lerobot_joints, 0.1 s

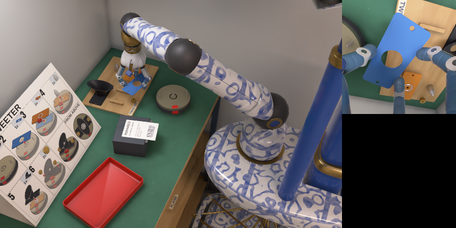R joints -29 49 -62 89 46 70 -29, 564 -81 922, 1 1 -100, 98 -22 1, 61, tips 0 -44 147, 31 19 146, -31 18 146. Torso joints 493. Base. Camera 27 888 1946, 25 -63 -74, -92 -39 1
{"j1.pos": -29.4, "j2.pos": 49.4, "j3.pos": -62.3, "j4.pos": 89.0, "j5.pos": 46.4, "j6.pos": 69.8, "j7.pos": -28.5, "grip.pos": 43, "thumb_x.pos": 0.0, "thumb_y.pos": -44.2, "thumb_z.pos": 147.0, "index_x.pos": 30.9, "index_y.pos": 18.8, "index_z.pos": 146.1, "middle_x.pos": -30.5, "middle_y.pos": 18.3, "middle_z.pos": 145.8, "t1.pos": 493.4, "forward.pos": 0.0, "left.pos": 0.0, "turn_left.pos": 0.0}

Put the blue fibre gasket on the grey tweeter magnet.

{"j1.pos": -32.8, "j2.pos": 47.4, "j3.pos": -67.4, "j4.pos": 96.7, "j5.pos": 47.0, "j6.pos": 69.0, "j7.pos": -21.2, "grip.pos": 32, "thumb_x.pos": 0.0, "thumb_y.pos": -30.2, "thumb_z.pos": 144.7, "index_x.pos": 30.0, "index_y.pos": 9.9, "index_z.pos": 144.9, "middle_x.pos": -29.5, "middle_y.pos": 9.8, "middle_z.pos": 144.3, "t1.pos": 492.7, "forward.pos": 0.1, "left.pos": -0.1, "turn_left.pos": 0.0}
